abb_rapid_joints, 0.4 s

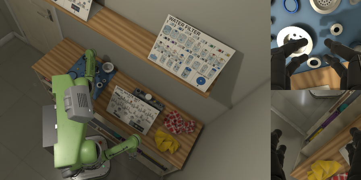R joints -11 -54 94 78 106 164 27, 362 -140 191, 0 0 -100, 0 100 0, 126, tips 18 -74 147, 18 74 147, -18 74 147, -18 -74 147. L joints 80 -4 68 39 130 135 -103, 162 642 114, 0 -4 -100, 89 46 -2, 30, tips 19 23 146, 18 -23 146, -18 -23 147, -18 23 147. Torso joints 769. Base. Camera 151 -428 1775, 20 43 -88, 97 -20 12
T_ROB_R: MoveAbsJ [-11.4,-53.9,94.2,77.8,105.7,164.0,27.1], vmax, fine, tool0;
T_ROB_R: g_MoveTo 126.1;
T_ROB_R: Set_thumb [18.4,-73.8,146.7];
T_ROB_R: Set_index [18.4,73.7,146.7];
T_ROB_R: Set_middle [-18.4,73.7,146.7];
T_ROB_R: Set_ring [-18.4,-73.7,146.7];
T_ROB_L: MoveAbsJ [79.8,-3.9,68.4,39.5,129.8,135.1,-103.0], vmax, fine, tool0;
T_ROB_L: g_MoveTo 30.3;
T_ROB_L: Set_thumb [18.7,23.0,146.3];
T_ROB_L: Set_index [18.4,-23.2,146.3];
T_ROB_L: Set_middle [-18.4,-23.2,146.6];
T_ROB_L: Set_ring [-18.4,23.0,146.6];
Set_torso [768.7];
Set_base [0.0,0.0,0.0];

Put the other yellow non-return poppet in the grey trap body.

T_ROB_R: Set_index [18.4,73.6,146.7];
T_ROB_R: Set_middle [-18.4,73.6,146.7];
T_ROB_L: MoveAbsJ [89.2,9.7,52.0,36.0,138.0,121.7,-97.5], vmax, fine, tool0;
T_ROB_L: Set_index [18.4,-23.3,146.2];
